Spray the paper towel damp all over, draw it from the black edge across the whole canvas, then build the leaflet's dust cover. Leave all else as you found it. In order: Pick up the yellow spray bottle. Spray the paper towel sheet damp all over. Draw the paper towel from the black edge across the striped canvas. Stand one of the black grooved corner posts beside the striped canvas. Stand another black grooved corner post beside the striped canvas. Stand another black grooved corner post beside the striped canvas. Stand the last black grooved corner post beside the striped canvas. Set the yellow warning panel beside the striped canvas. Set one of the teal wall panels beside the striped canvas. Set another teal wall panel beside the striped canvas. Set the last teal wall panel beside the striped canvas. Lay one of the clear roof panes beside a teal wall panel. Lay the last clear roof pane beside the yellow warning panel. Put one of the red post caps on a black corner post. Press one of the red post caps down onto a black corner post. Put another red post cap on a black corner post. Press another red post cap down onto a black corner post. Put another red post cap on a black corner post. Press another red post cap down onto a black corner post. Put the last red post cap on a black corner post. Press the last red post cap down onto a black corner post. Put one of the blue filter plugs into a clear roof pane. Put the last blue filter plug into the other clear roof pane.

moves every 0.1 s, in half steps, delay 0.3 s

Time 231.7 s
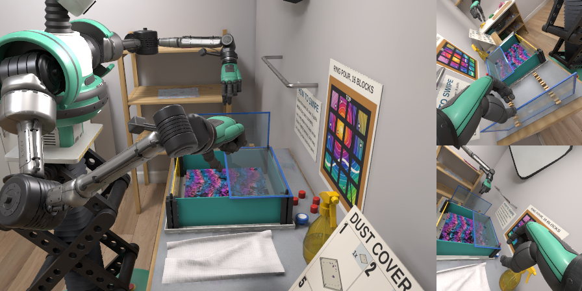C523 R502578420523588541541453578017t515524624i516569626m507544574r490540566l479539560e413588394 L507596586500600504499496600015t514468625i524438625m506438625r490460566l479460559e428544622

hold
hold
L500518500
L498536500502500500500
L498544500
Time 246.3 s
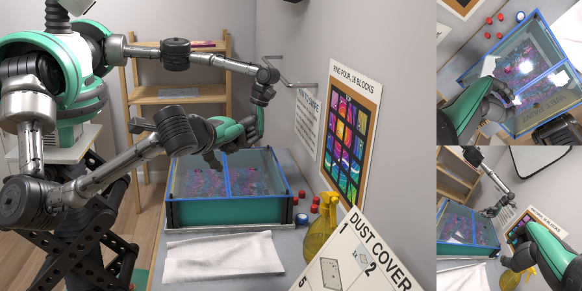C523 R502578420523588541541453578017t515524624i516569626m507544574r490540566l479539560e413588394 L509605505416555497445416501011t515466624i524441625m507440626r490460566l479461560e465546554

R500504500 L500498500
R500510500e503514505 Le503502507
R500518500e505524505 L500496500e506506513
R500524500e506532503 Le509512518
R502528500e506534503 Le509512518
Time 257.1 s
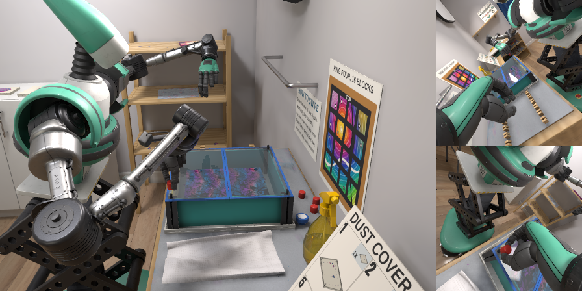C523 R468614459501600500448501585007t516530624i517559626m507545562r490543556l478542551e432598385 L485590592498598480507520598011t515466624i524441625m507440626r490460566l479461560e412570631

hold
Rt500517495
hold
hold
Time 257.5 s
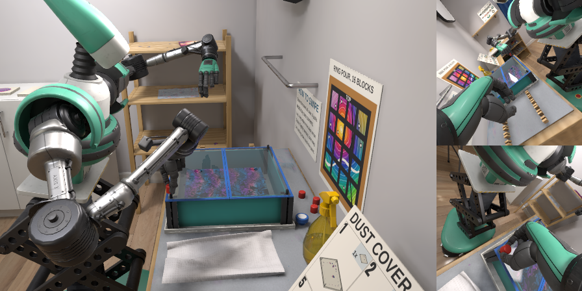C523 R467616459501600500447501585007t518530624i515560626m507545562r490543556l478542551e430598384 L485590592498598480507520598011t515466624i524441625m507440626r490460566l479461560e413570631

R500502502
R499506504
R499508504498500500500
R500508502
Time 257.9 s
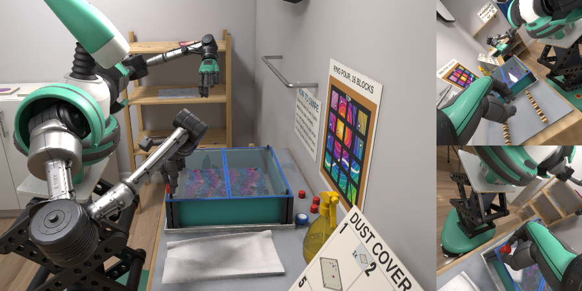C523 R467616459501600500447501585007t518530624i515560626m507545562r490543556l478542551e430598384 L486590592498598480507520598011t515466624i524441625m507440626r490460566l479461560e413570631

R500510500
R500510498t499517494i503482493
R500510498
R500510500
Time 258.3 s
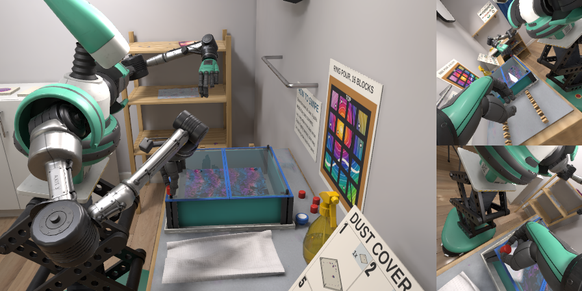C523 R467618459501600499447501585007t518530624i515560626m507545562r490543556l478542551e430598385 L486590592498598480507520598011t515466624i524441625m507440626r490460566l479461560e413570631

R500508500
hold
R500500500
hold
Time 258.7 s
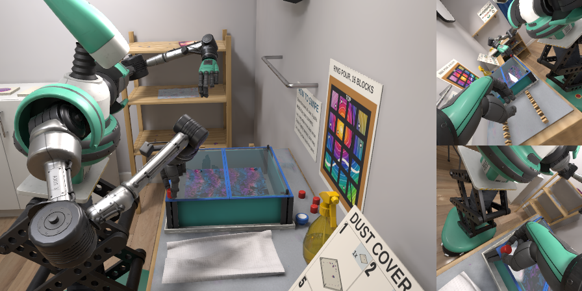C523 R467620459501600499447501585007t516530624i516560626m507545562r490543556l478542551e430599384 L486590592498598480507520598011t515466624i524441625m507440626r490460566l479461560e413570631

hold
Rt501509498i502491497
Rt500501500i500499500
Rt500499500i500501500
Rt500499500i500501500
Rt500498500i500502500
Rt500497500i499502500
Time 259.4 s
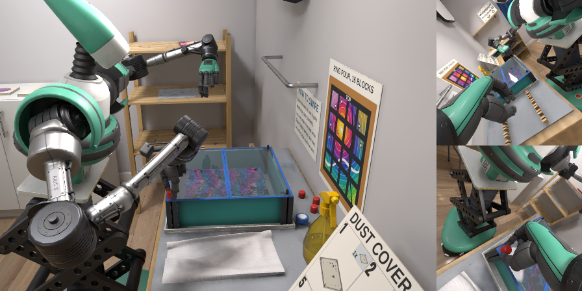C523 R467620459501600499447501585009t516529624i516561626m507545562r490543556l478542551e429599384 L486590592498598480507520598011t515466624i524441625m507440626r490460566l479461560e413570631

Rt500494500i499508499m500499504r500498504l501498502
Rt500496500i500506499r500499503l500499503
Rt500499500m500499508r500498507l501498506
Ri500501500r500499504l500500504
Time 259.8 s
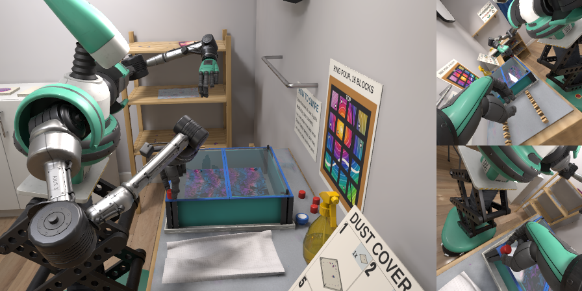C523 R467620459501600499447501585013t516526624i515564626m507545562r490543556l478542551e429599384 L486590592498598480507520598011t515466624i524441625m507440626r490460566l479461560e413570631

Rm499500506r500500504l500500502
Rm499500502r500500502l500500502
Rm500500502r500500502
Rm500500502r500500502
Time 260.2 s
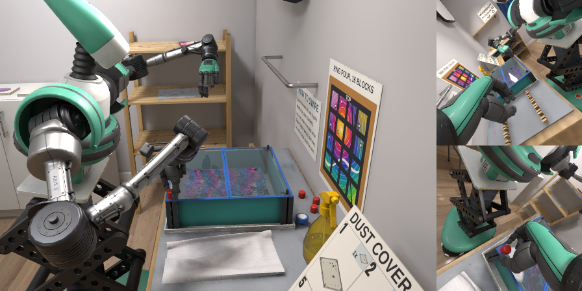C523 R467620459501600499447501585017t516524624i515569625m507543570r490541562l479540556e429599384 L486590592498598480507520598011t515466624i524441625m507440626r490460566l479461560e413570631

Rr500500502l500500501
R500492500r500499501
R500478500r500499501
R497470504l501499501
R492476511
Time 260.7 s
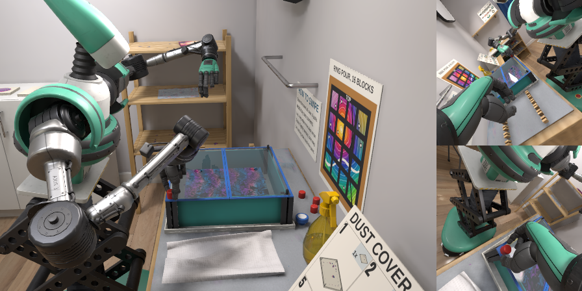C523 R467620459501600499447501585017t516524624i515569625m506543574r490541566l478540559e430599384 L486590592498598480507520598011t515466624i524441625m507440626r490460566l479461560e413570631

R487488518502500500500
R484496521
R487500518502500502500
hold
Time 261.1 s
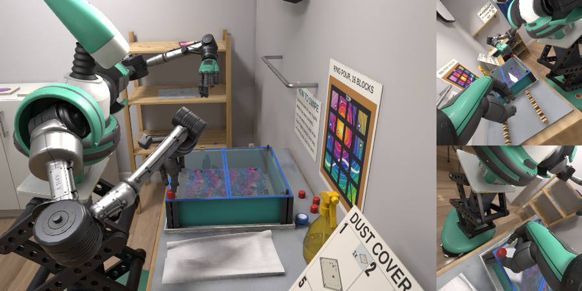C523 R466615461501600499447501585017t516524624i515569625m506543574r490540566l479539560e431598385 L486590592498598480507520598011t515466624i524441625m507440626r490460566l479461560e413570631

hold
R500500500
hold
hold
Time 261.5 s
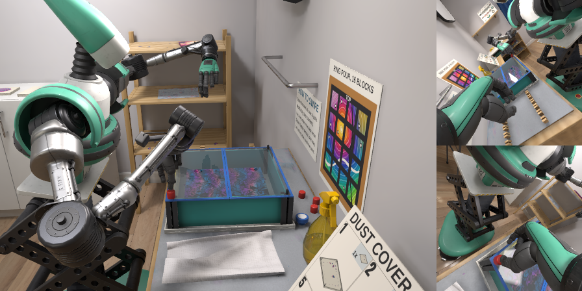C523 R464615464500600500447500585017t516524624i515569625m506543574r490540566l479539560e432600386 L486590592498598480507520598011t515466624i524441625m507440626r490460566l479461560e413570631

hold
R500500500
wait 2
R500504500
R500508500
R500512500
R500516500t499501500
R500520500
R500522500
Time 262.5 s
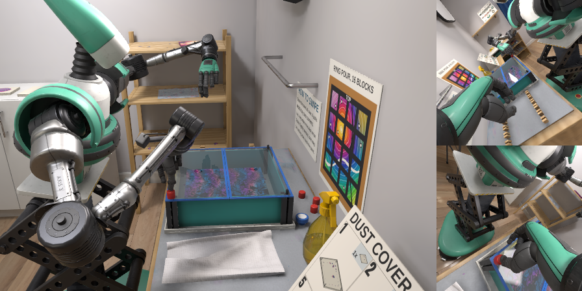C523 R464616464500600500447500585017t516524624i515569625m506543574r490540566l479539560e432600386 L485590592498598480507520598011t515466624i524441625m507440626r490460566l479461560e412570631

hold
R500522500t499501501
hold
R502524500
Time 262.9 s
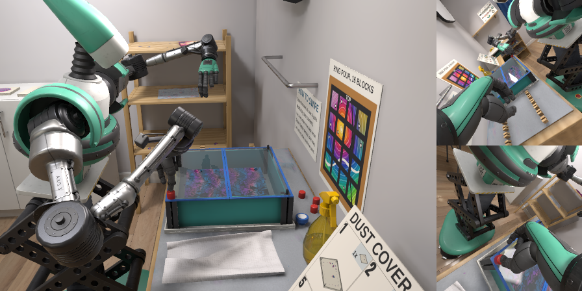C523 R464617464501600499448502585017t515524624i515569625m506543574r490540566l479539560e432600386 L485590592498598480507520598011t515466624i524441625m507440626r490460566l479461560e412570631

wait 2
Rt499501502
hold
R500524502
Rt498500501
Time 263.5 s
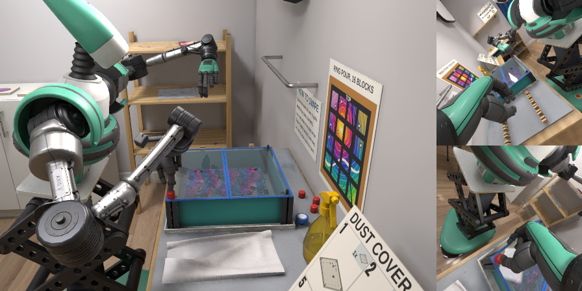C523 R464617463502600498448503585016t516525624i515569625m506543574r490540566l479539560e432600386 L485590592498598480507520598011t515466624i524441625m507440626r490460566l479461560e413570631

hold
R502510500t498501500
R502482498
R502464498
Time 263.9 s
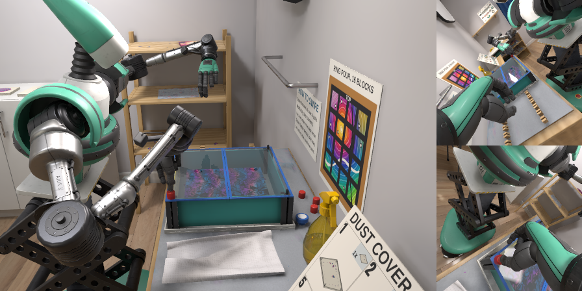C523 R464616464502600498448503585017t515525625i515569625m506543574r490540566l479539560e432600386 L485590592498598480507520598011t515466624i524441625m507440626r490460566l479461560e413570631

R500458500t501500499
R498472500t501499499
R500488500
hold
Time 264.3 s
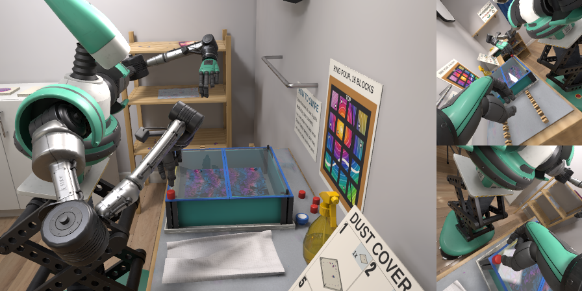C523 R465612463500600499447501585016t514526625i515569625m506543574r490540566l479539560e434599386 L486590592498598480507520598011t515466624i524441625m507440626r490460566l479461560e413570631

hold
R500500500
Lt500501500i500497501m500501499
Lt499511502i499486503m499507494
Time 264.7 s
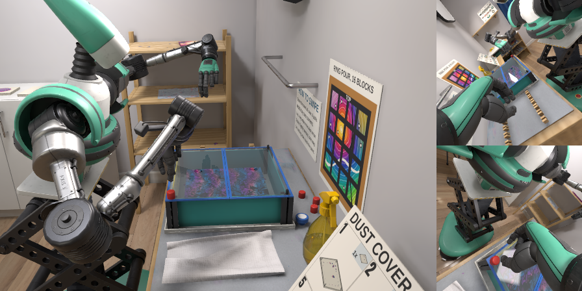C523 R464609463500600500447500585017t514525624i515569625m506543574r490540566l479539560e435599387 L486590592498598480507520598011t515466624i524441625m507440626r490460566l479461560e412570631

Lt499527503i496470503m498518475
Lt500539500i493462499m499515461
Lt501535497i494469496m500507460
Li495483496m501500477
Lm501500491
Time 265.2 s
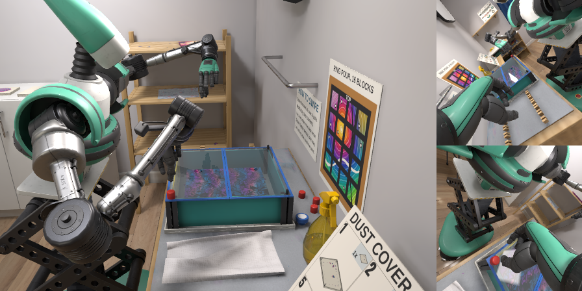C523 R464609464500600500447500585017t514525624i515569625m506543574r490540566l479539560e435599387 L486590592498598480507520598033t514484627i522419628m505454609r490460566l479461560e412570631

Li498498499m501500496
hold
Lm500499498
hold
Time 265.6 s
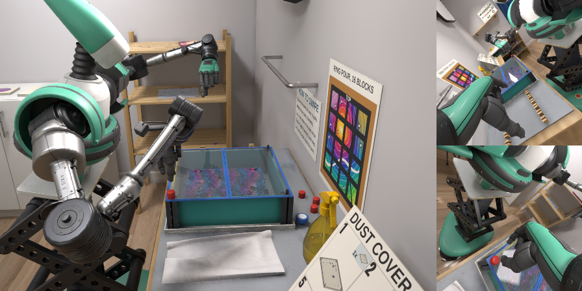C523 R464609464500600500447500585017t514525624i515569625m506543574r490540566l479539560e435599387 L486590592498598480507520598071t515512623i516395624m506457576r490460566l479461560e413570631

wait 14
Le505506497
hold
Le505514497
L500498498e507518497
